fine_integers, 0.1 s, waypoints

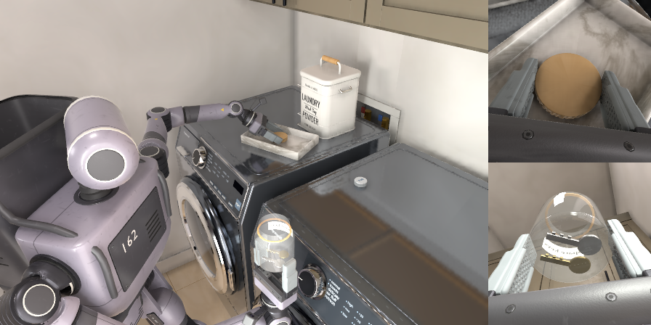R 484 -30 191, 2 -1 100, 80 -61 -2, 78. L 337 726 48, 81 15 -57, 18 -98 0, 67. Camera 614 -565 768, -27 80 -54, 96 27 -7
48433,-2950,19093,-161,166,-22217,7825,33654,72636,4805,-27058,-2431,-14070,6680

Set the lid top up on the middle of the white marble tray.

48487,-2930,19054,-131,163,-22148,6822,33689,72613,3687,-27152,-2352,-14150,5681
